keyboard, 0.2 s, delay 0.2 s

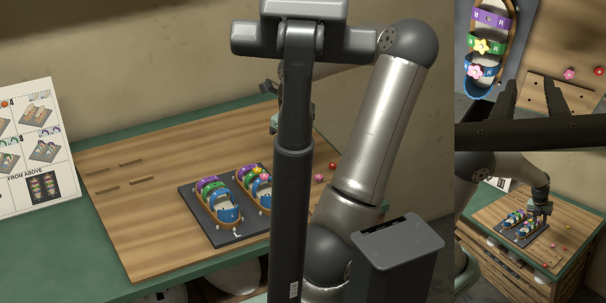R 144 1011 1326, 0 100 1, 66 -1 75, 34. Base. Camera 1141, 0 61 80, 100 1 0

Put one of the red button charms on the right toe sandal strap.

> d40 f8 w29 e8
